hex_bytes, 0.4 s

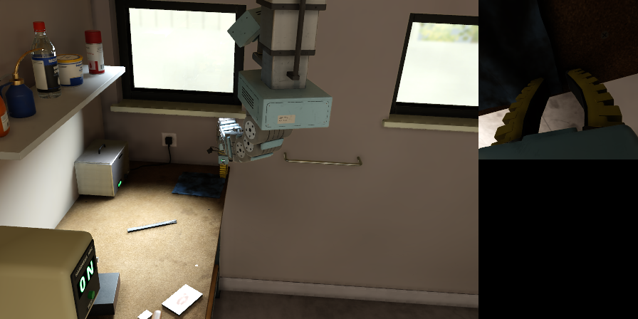R -40 1077 2011, 0 100 0, 12 0 99, 27. Base. Camera 1085, 2 44 90, 100 -4 0

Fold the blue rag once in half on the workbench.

7FB7FE80A8068067FFFFF800800800
